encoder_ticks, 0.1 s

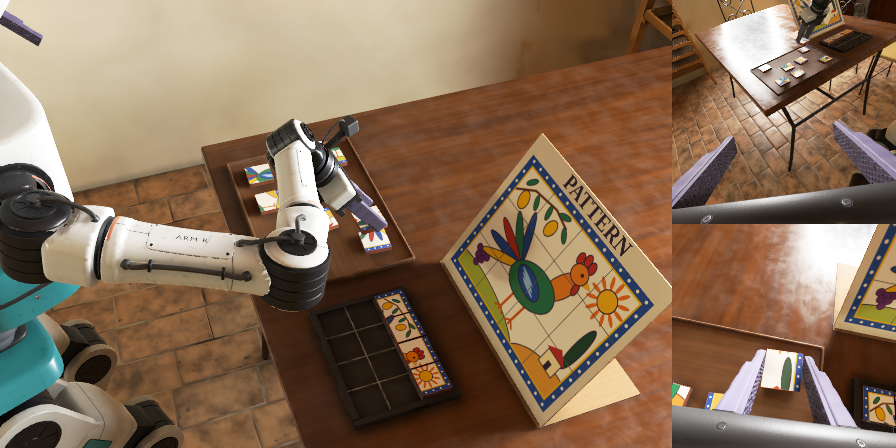R joints 78 47 -92 101 -135 74 82, 596 -272 82, 54 -18 -82, -33 -94 0, 49. L joints -42 39 74 128 -61 92 -50, 274 363 237, 52 -66 -55, -79 -61 -2, 128. Torso joints 314. Camera -107 -948 1066, 47 51 -72, 74 -67 0
2941,2587,1003,3202,517,2887,2980,49,1570,2496,2892,3500,1357,3091,1474,128,314

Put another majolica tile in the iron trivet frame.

2933,2712,1008,3292,522,2873,2957,40,1570,2496,2893,3500,1356,3091,1474,128,314
